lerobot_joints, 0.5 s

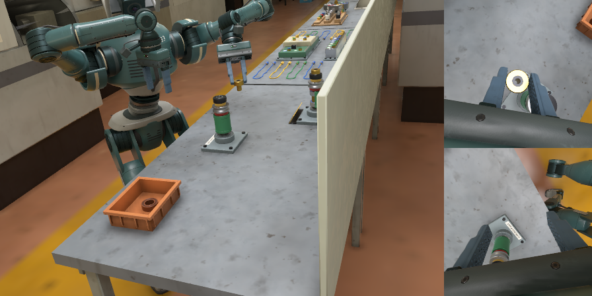R joints 121 33 -96 105 -62 93 148, 393 -98 248, -1 2 -100, -97 -24 0, 80. L joints 120 50 -105 115 -93 59 40, 504 132 233, 53 -30 -79, -50 -87 -1, 31. Torso joints 366. Base. Camera 1579 -593 617, -78 46 -43, 55 83 -11
{"right_j1.pos": 120.7, "right_j2.pos": 32.8, "right_j3.pos": -96.1, "right_j4.pos": 105.2, "right_j5.pos": -61.8, "right_j6.pos": 92.8, "right_j7.pos": 147.8, "right_grip.pos": 73, "left_j1.pos": 119.6, "left_j2.pos": 49.8, "left_j3.pos": -104.9, "left_j4.pos": 115.2, "left_j5.pos": -92.9, "left_j6.pos": 58.9, "left_j7.pos": 39.6, "left_grip.pos": 28, "t1.pos": 366.2, "forward.pos": 0.0, "left.pos": 0.0, "turn_left.pos": 0.0}

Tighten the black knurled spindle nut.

{"right_j1.pos": 121.5, "right_j2.pos": 37.1, "right_j3.pos": -95.9, "right_j4.pos": 107.9, "right_j5.pos": -61.6, "right_j6.pos": 94.3, "right_j7.pos": 145.9, "right_grip.pos": 73, "left_j1.pos": 120.6, "left_j2.pos": 43.9, "left_j3.pos": -104.2, "left_j4.pos": 122.3, "left_j5.pos": -97.6, "left_j6.pos": 60.1, "left_j7.pos": 54.1, "left_grip.pos": 0, "t1.pos": 366.7, "forward.pos": 0.0, "left.pos": 0.0, "turn_left.pos": 0.0}
